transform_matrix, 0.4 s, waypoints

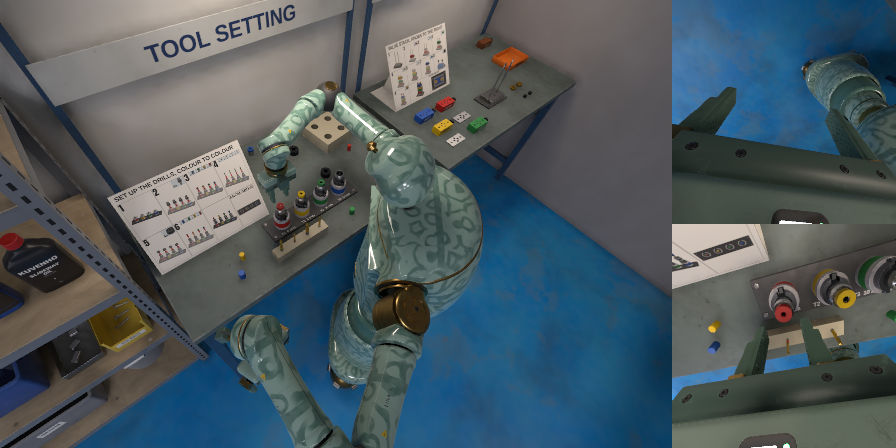R 432 -177 182, 0 0 -100, -72 -69 0, 40. L 353 354 242, 0 0 -100, -42 -91 0, 110. Base. Camera 242 508 1069, -1 -56 -83, -99 -9 7
right matrix: 0.692 -0.722 -0.002 0.432 -0.722 -0.692 0.002 -0.177 -0.003 0.000 -1.000 0.182; gripper: 0.040
left matrix: 0.906 -0.423 -0.005 0.353 -0.423 -0.906 0.002 0.354 -0.005 0.000 -1.000 0.242; gripper: 0.110
base: 0.000 0.000 0.000

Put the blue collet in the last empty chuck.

right matrix: 0.691 -0.723 -0.001 0.433 -0.723 -0.691 0.002 -0.177 -0.002 0.000 -1.000 0.182
left matrix: 0.906 -0.423 -0.005 0.353 -0.423 -0.906 0.002 0.353 -0.005 0.000 -1.000 0.242
base: 0.003 -0.003 0.025
